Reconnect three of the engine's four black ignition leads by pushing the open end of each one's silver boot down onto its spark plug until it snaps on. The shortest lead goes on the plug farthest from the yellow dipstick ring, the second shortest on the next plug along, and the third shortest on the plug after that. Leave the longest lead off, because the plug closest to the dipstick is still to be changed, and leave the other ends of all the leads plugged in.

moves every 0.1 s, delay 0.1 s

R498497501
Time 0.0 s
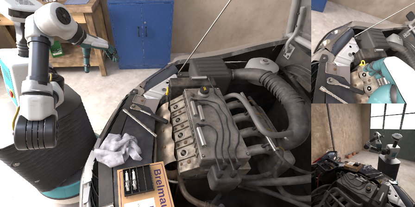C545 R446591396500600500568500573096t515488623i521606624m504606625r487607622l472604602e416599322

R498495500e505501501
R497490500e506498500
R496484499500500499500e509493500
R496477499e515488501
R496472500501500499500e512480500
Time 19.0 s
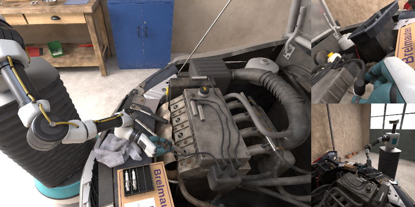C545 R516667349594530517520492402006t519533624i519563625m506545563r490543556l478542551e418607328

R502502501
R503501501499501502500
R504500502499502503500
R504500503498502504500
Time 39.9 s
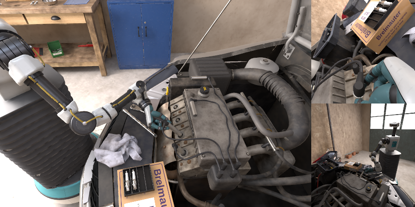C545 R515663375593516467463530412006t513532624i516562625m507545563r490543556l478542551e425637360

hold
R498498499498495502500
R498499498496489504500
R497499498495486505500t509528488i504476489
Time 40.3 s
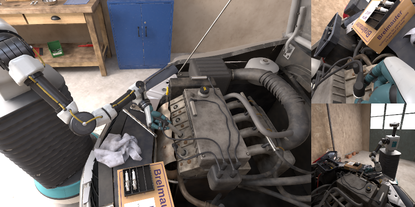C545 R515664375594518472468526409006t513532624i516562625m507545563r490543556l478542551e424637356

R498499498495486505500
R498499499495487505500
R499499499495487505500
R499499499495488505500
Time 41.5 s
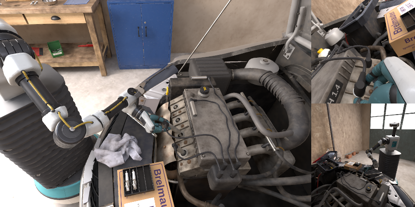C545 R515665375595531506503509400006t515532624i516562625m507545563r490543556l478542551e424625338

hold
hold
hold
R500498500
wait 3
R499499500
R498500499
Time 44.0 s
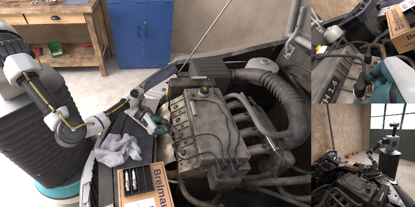C545 R517669375593535507504508400006t514532624i516562624m507545563r490543556l478542551e424627341

R504500500499500503500
R504501500499499502500t505525490i503479492
R503501501499499501500t504517495i501487496
R503503500499499500500t504512497i501491498
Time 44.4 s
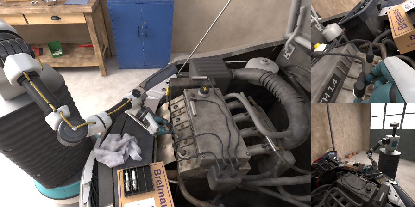C545 R519670375592538506504506400006t514532624i516562625m507545563r490543556l478542551e424627342

R503503500499499500500t504514496i501489497
R503503500499499500500t504513496i502490497
R502502500499498500500t504514495i502489496
R502503500t503513496i501490497
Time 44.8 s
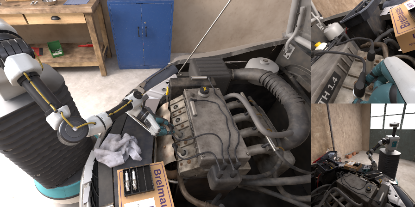C545 R521672375592539507506505400007t514531624i516563625m507545563r490543556l478542551e424628343

R503502500
R502502500t502516495i502488497
Rt502519493i502485495
Rt502522492i503482494
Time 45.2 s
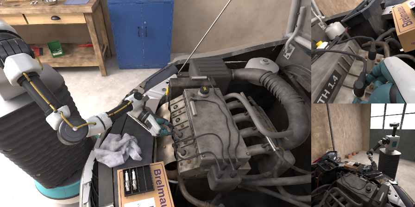C545 R521672375592538508507504400007t515531624i516562625m507545563r490543556l478542551e424629343

Rt502524491i503479492
Rt503527489i504476490
Rt504536483i506468484
Rt505538481i507466482
hold
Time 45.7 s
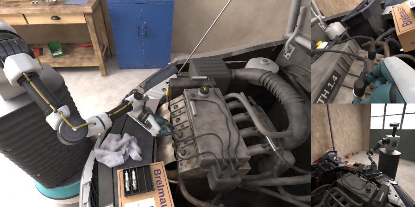C545 R521673375592538508507504400006t515532624i516562625m507545563r490543556l478542551e424629343

R502501501i507465482
R502502501
R503503501
R504505501
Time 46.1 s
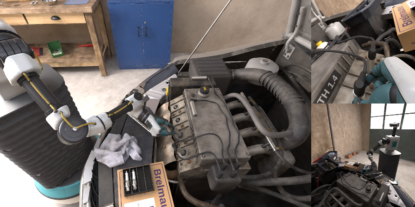C545 R521673375592538508507504400006t515533623i515562625m507545563r490543556l478542551e423629344

R504506501
R504506501
R505507501
R506508501t503537481
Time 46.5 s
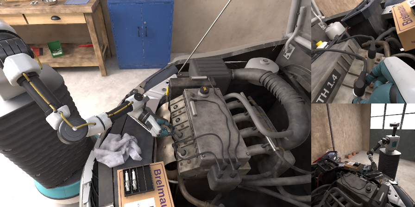C545 R522673375592538508507504400006t516533623i515562624m507545563r490543556l478542551e423630345

R506509501t504537481i507465481
R507510501
R507510501
R507510501
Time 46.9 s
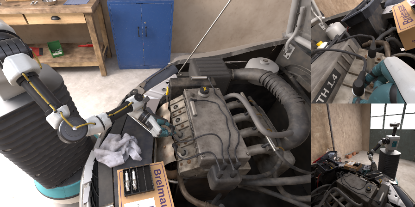C545 R522674375592537508507504400006t517532624i517561624m507545563r490543556l478542551e423631346

R507511501
R507511501
hold
R507509501
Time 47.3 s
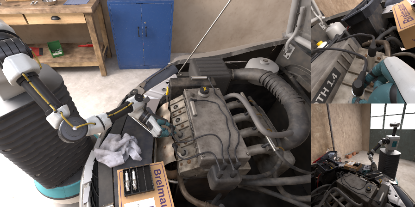C545 R522675376592537508507504400006t518532624i517561624m507545563r490543556l478542551e423631346

hold
hold
R504505500
R502502500
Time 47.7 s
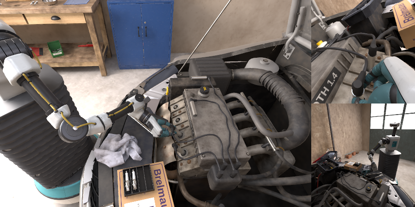C545 R523675376592538508507504400006t518531624i517561624m507545563r490543556l478542551e423632346

R500498499
R498496499
hold
hold
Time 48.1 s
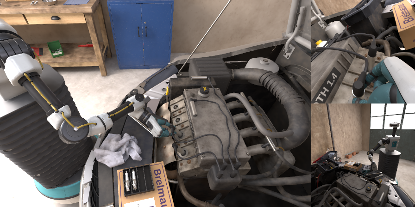C545 R523674375592539508507505400006t517531624i516561624m507545563r490543556l478542551e424630345

R499497501
hold
R499497500t503532486i505471487
Rt502524491i504478492m500501498r500501499l500501499
R498496500t501521493i503481493m500500499l500500499
Rt502526490i503477490
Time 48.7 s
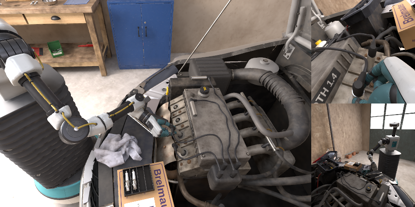C545 R522674375592539508506505400007t518531624i518561625m507546561r490543555l478543550e423630345

Rt502530487i503473487l501499501
R498496500t503534484i502470484m500500501r500500501
Rt503538481i500466481
Rt506539480i507464480
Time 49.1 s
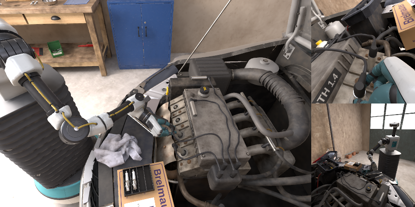C545 R522674376592539508507505400006t513531624i516561624m507545562r490543556l478542551e424630344

R498498499499500500500t507539481i507465481
Rt505529488i504475488m500500502r500499502l500499501
R498499499t503507497i501495498m500498507r500498506l501498505
Rt502492500i499510501m500499507l501498507
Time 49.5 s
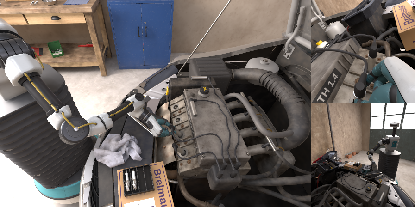C545 R522674375592539508507504400007t514531624i516561624m507544565r490542558l478540552e423630345

R499500500t502489500i499513501m500499509l501499506
Rt502489501i499513501r500500502
R497499500t500494500i499505500r500500502l500500502
R490497499t500499500
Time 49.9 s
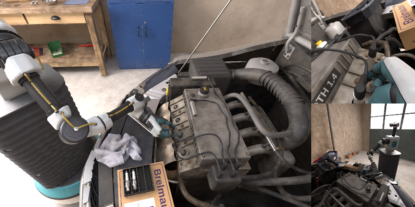C545 R522674375592539508507504400024t516519624i515574625m507543573r490542563l479539558e423630345

R482495498r500500502l500500501
R476492498499499500500i500499500
R473490499497498501500r500499501
R475486503492496503500r500499501
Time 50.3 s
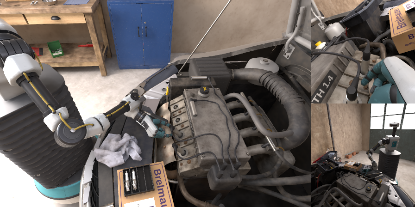C545 R514672375592539508508502400023t515520624i515573625m507543574r490541565l479539559e422627339

R479482507487494506500
R484482511484493508500r500499501
R488483512483492509500
R492485513483492509500
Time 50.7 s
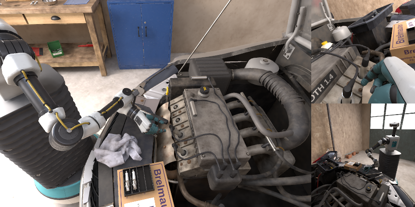C545 R507667378586550508517485403023t515520624i515573625m507543574r490540566l479539559e422623335

R495486513482493509500
R497487513482494510500
R500488513482494510500
R503489513483494510500
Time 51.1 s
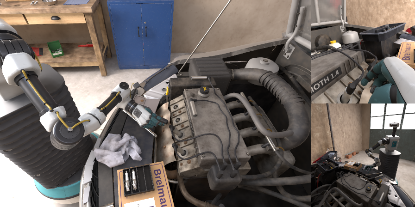C545 R506663383578562502529466410023t515520624i515573625m507543574r490540566l479539559e424622336

R505490513483494511500
R508490513483495511500
R512490513483495512500
R515490513483495512500
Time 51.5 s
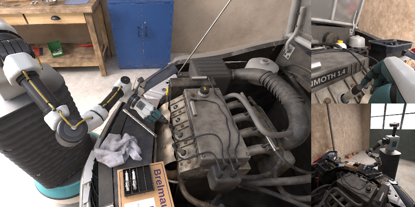C545 R509660387568573492541453422023t515520624i515573625m507543574r490540566l479539559e426625341

R517490513484495513500
R519490513484495513500
R520491514484495513500
R521491514484495513500
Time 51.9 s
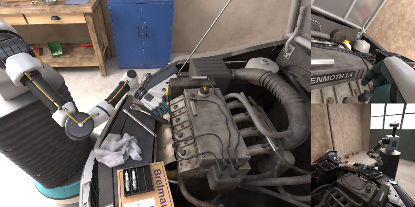C545 R516657391556581480555446436023t515520624i515573625m507543574r490540566l479539559e429628350

R522491515485495514500
R524490516486494515500
R524490516486494515500
R523490516486493514500
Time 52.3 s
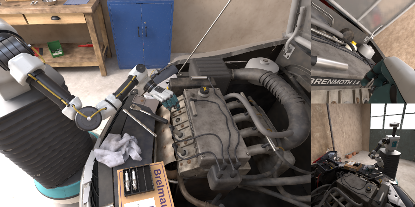C545 R525655396541585467569448450023t515520624i515573625m507543574r490540566l479539559e434630363

R522490516487492514500
R521490516487492514500
R520490516487492514500
R519490517487491514500
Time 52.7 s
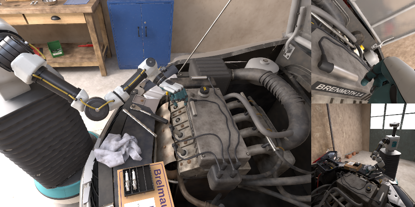C545 R533652402528585456583456467023t515520624i515573625m507543574r490540566l479539559e439629376

R518490515487491514500
R517490514487490514500
R516491513487490513500
R515491511488490512500
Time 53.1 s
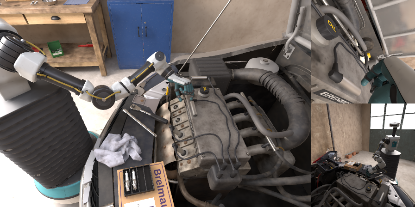C545 R540649407518581444594469484023t515520624i515573625m507543574r490540566l479539559e444624388

R513492510488491511500
R510494507489492510500
R508497506490493509500
R507501502492494507500
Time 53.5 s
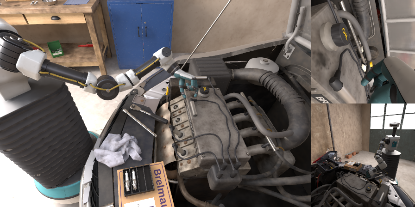C545 R545647410513574434598481498023t515520624i515573625m507543574r490540566l479539559e447618396

R505503501494496505500
R502503500
hold
hold
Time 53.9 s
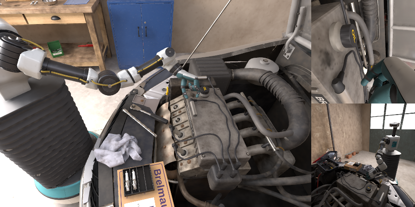C545 R547648410512571431599486503023t515520624i515573625m507543574r490540566l479539559e448616398

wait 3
R498497499
R497497499
hold
hold
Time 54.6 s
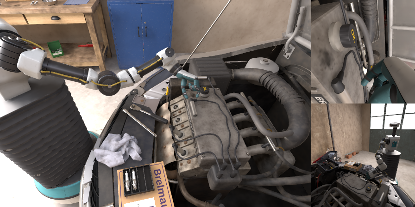C545 R546648410512571431599486503023t515520624i515573625m507543574r490540566l479539559e448616398

hold
R499506498
R500514497499501500500
R501520497
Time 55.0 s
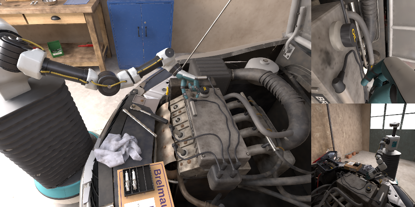C545 R547651409512571431599486502023t515520624i515573625m507543574r490540566l479539559e447616398

R501519498
R501516498500501500500
R500513499
R499507500
